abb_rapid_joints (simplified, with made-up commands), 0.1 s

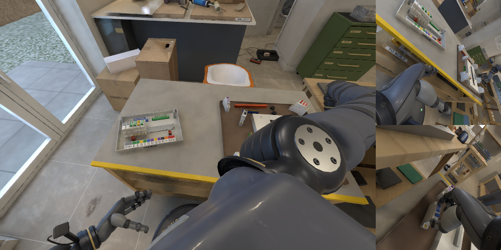R joints 105 112 -135 40 88 -96 145, -68 -770 75, -1 0 -100, -82 58 1, 25, tips 15 18 124, 15 73 125, 6 43 70, -10 40 63, -21 39 56. L joints -20 19 -13 128 75 -76 35, 236 8 116, -60 -78 -18, -76 49 42, 96, tips 15 12 123, 21 -106 124, 4 -106 125, -13 -107 122, -28 -104 102. Torso joints 671. Base. Head -43 53. Camera 105 -51 634, 44 -41 -80, -68 -73 0
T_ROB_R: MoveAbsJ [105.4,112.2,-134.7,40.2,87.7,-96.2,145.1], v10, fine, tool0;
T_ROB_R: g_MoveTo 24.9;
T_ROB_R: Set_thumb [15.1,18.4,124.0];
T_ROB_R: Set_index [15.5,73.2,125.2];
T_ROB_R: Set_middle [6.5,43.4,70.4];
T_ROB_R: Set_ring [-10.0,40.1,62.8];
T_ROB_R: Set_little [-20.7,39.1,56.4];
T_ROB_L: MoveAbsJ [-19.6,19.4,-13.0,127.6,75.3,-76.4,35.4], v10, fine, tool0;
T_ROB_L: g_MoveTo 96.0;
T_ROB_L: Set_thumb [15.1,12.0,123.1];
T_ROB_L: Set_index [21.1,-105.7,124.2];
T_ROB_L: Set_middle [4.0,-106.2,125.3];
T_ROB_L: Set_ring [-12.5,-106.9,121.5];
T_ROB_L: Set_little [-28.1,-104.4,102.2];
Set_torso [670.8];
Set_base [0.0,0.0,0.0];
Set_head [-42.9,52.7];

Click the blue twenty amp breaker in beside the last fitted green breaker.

T_ROB_R: MoveAbsJ [96.4,113.8,-124.0,47.9,86.2,-98.5,147.0], v500, fine, tool0;
T_ROB_R: g_MoveTo 10.2;
T_ROB_R: Set_thumb [16.1,33.3,121.3];
T_ROB_R: Set_index [16.3,58.5,122.4];
T_ROB_R: Set_middle [6.5,43.4,67.4];
T_ROB_R: Set_ring [-10.0,40.0,59.8];
T_ROB_R: Set_little [-20.1,40.0,54.2];
T_ROB_L: MoveAbsJ [-19.6,19.4,-12.9,127.5,75.5,-76.4,35.3], v10, fine, tool0;
Set_head [-42.8,52.7];
